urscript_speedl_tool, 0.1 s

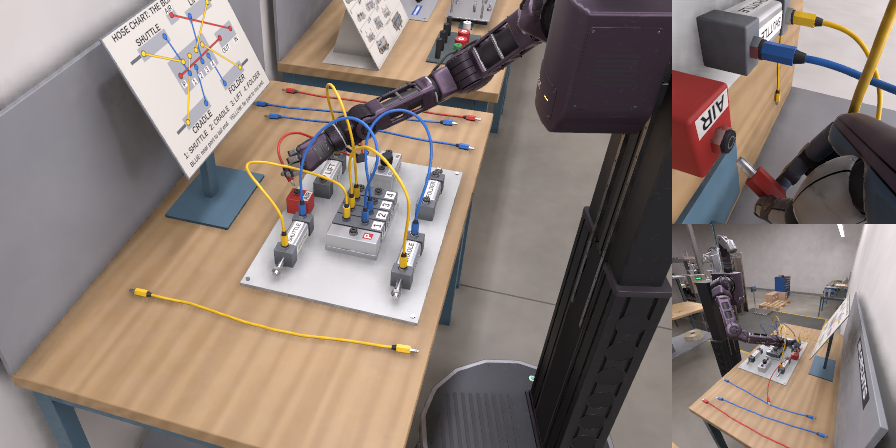R -114 873 1250, -79 54 28, -37 -6 -93, 1, tips 18 32 105, 13 53 106, 6 38 53, -8 36 46, -18 35 42. Base. Camera 1839, 0 64 77, 100 1 0

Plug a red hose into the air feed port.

speedl(in_tool([0.000, 0.000, 0.000, 0.00, 0.00, 0.00]), a=5)
rq_move(253)
set_thumb([0.000, 0.000, 0.000])
set_index([0.000, 0.000, 0.000])
set_middle([0.000, 0.000, 0.000])
set_ring([0.000, 0.000, 0.000])
set_little([0.000, 0.000, 0.000])
set_base([0.000, 0.000, 0.00])
